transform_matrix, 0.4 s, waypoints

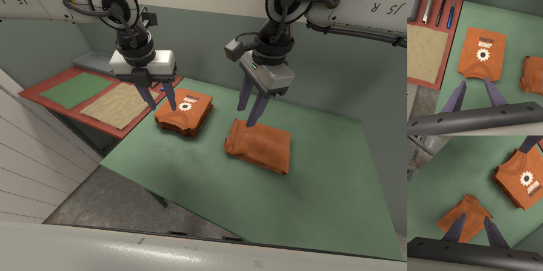R 463 -93 943, 6 2 -100, 94 34 6, 55. L 482 163 943, 22 -1 -98, 4 -100 2, 54. Base. Head 5 52. Camera 145 7 1236, 61 5 -79, 9 -100 0
right matrix: -0.343 0.938 0.058 0.463 0.939 0.342 0.016 -0.093 -0.005 0.060 -0.998 0.943; gripper: 0.055
left matrix: 0.975 0.038 0.219 0.482 0.041 -0.999 -0.010 0.163 0.218 0.018 -0.976 0.943; gripper: 0.054
base: 0.000 0.000 0.000
head: 0.086 0.908

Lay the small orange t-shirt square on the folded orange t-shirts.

right matrix: -0.584 0.811 -0.041 0.494 0.810 0.585 0.028 -0.100 0.047 -0.017 -0.999 0.930
left matrix: 0.963 -0.084 0.256 0.466 -0.067 -0.995 -0.074 0.103 0.261 0.054 -0.964 0.931
head: 0.083 0.908
